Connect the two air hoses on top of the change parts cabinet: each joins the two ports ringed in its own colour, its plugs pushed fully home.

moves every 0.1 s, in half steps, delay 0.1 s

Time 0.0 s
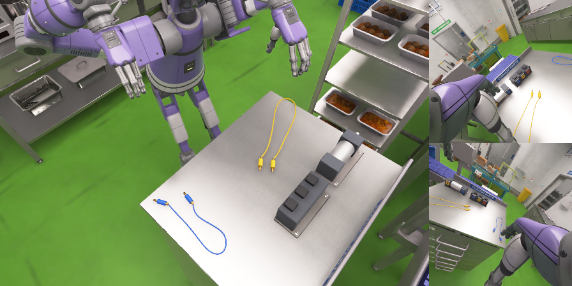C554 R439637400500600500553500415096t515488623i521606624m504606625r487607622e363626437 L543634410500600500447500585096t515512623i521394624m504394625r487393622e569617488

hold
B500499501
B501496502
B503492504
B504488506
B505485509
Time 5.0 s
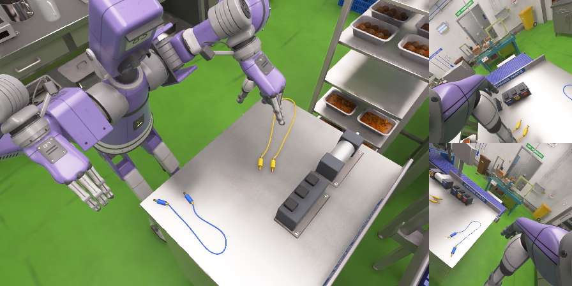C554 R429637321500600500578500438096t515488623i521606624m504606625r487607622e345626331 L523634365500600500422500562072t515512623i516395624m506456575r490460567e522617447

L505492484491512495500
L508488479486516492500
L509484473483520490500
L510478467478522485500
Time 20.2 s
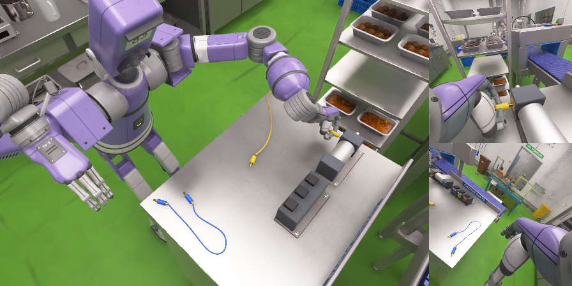C554 R429637321500600500578500438096t515488623i521606624m504606625r487607622e345626331 L591695391536589473439500421002t517466606i518443608m506455562r490457556e535653455

L510500487
L508502486
L509500484500500500500
L510500483
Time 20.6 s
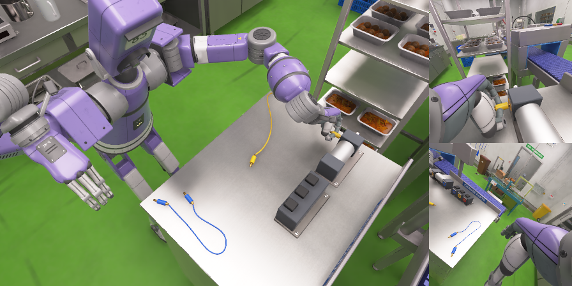C554 R429636322500600500578500438096t515488623i521606624m504606625r487607622e345626331 L591695390536589473439500421002t516465606i519443608m506455562r490457556e535653453

L511500481
hold
hold
hold
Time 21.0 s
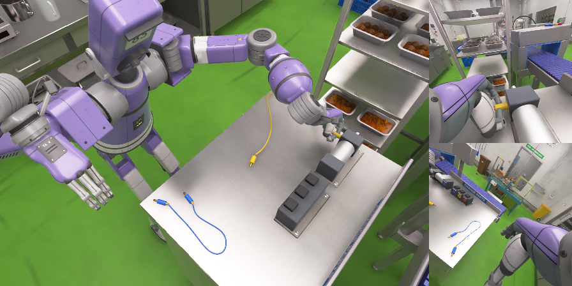C554 R429637322500600500578500438096t515488623i521606624m504606625r487607622e345626331 L592695389536589473440500420001t516465606i519443608m506455562r490457556e535653452

L506502485
L510502483
hold
L510502483
hold
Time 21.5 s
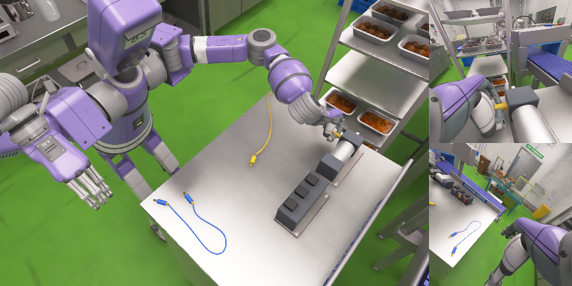C554 R429636322500600500578500438096t515488623i521606624m504606625r487607622e345626331 L593695389536589473440500420001t514465605i519443608m506455562r490457556e535653451

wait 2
L505502491t505485492i503516490
L499502497t505486493i503515491
L496502502t505487494i503514492
L494502506
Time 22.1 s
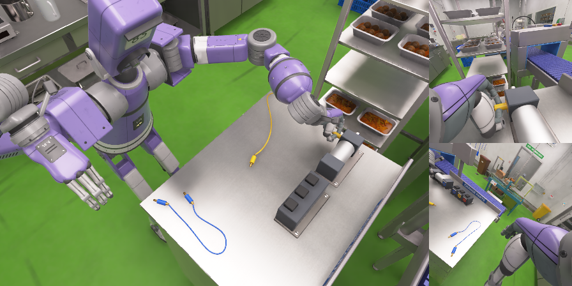C554 R429637321500600500578500438096t515488623i521606624m504606625r487607622e345626331 L593695389536589473439500421001t515465606i518443608m506455562r490457556e535653453

Lt503488494i502513493
hold
Li502512493
hold
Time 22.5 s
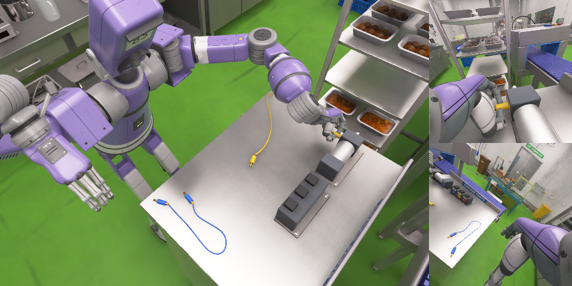C554 R429637321500600500578500438096t515488623i521606624m504606625r487607622e345626331 L592695390536589473439500421002t518466607i525443610m506455562r490457556e535653453

Lt500491495i496511492
Lt501497499i500504499
L499500502t501501500i505500501
L500500500t502502500i507499501
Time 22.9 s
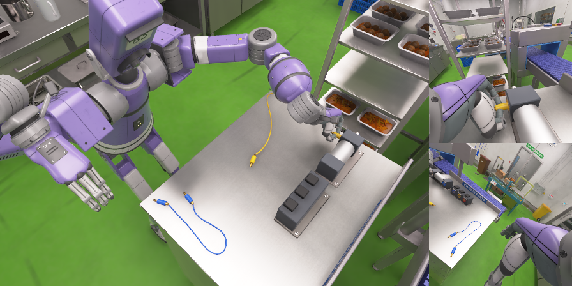C554 R429637321500600500578500438096t515488623i521606624m504606625r487607622e345626331 L592695389536589473439500421002t516466607i520443609m506455562r490457556e535653453

Lt501502500i504498500
L499488502t501503500i502497500
L490472506t500506501i499492499m500501503r500501503
L470454508500506500500t499510501i497489499m500501506r500502506
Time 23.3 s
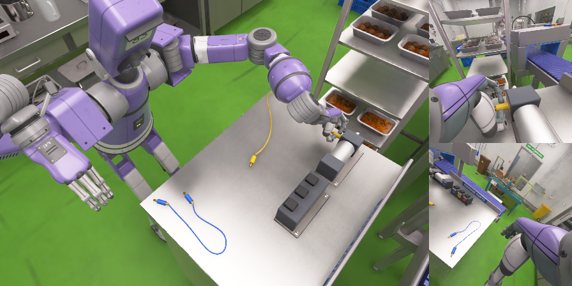C554 R429637321500600500578500438096t515488623i521606624m504606625r487607622e345626331 L592693390535589473439500421007t518469607i526440610m506455562r490457556e535652454

L448450507500516500500t499511499i494486498m500500507r500502508
L424464500500536500500t499508500i495490499m500500506
L409484489500552500500t499504499i495494499m500500506r500501504
L402496485500562500500i496498500r500500503e491494568
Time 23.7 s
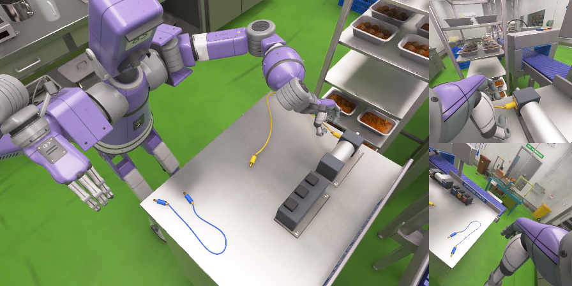C554 R429637321500600500578500438096t515488623i521606624m504606625r487607622e345626331 L580685390531589467426500433025t517481607i520426608m506456570r490460564e534649464

L399500483498564499500i497500500m500500503
L399504483497564501500
L402508483499564502500
L402512483499566502500
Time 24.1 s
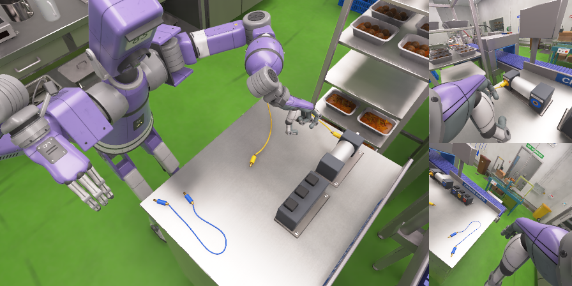C554 R429637321500600500578500438096t515488623i521606624m504606625r487607622e345626331 L558685386514589456404501472026t516481606i516425608m506456574r490460566e531650476

L404514482499564502500
L404518482499564502500
L405522480499562502500
L416528482499552502500
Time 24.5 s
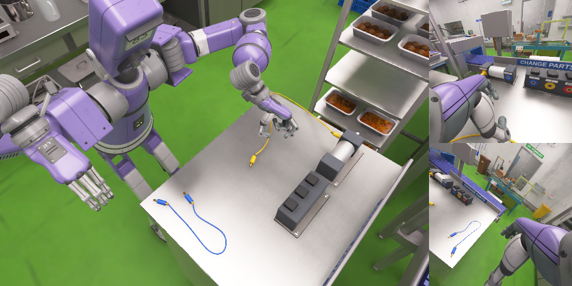C554 R429637321500600500578500438096t515488623i521606624m504606625r487607622e345626331 L537688382493589454401501516026t516481606i516425608m506456574r490460566e529653483

L432532486498538503500
L458532492499520502500
L483526497499508502500e500504504
L497516498
